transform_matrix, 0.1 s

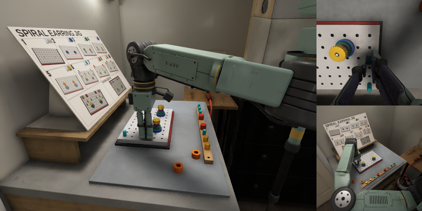R 713 110 51, 0 0 -100, -1 100 0, 9. Base. Camera 601 588 345, 14 -91 -38, -99 -14 -1
matrix: -1.000 -0.006 -0.002 0.713 -0.006 1.000 -0.001 0.110 0.002 -0.001 -1.000 0.051; gripper: 0.009
base: 0.000 0.000 0.000

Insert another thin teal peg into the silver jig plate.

matrix: -1.000 -0.005 -0.002 0.713 -0.005 1.000 -0.001 0.110 0.002 -0.001 -1.000 0.050; gripper: 0.021
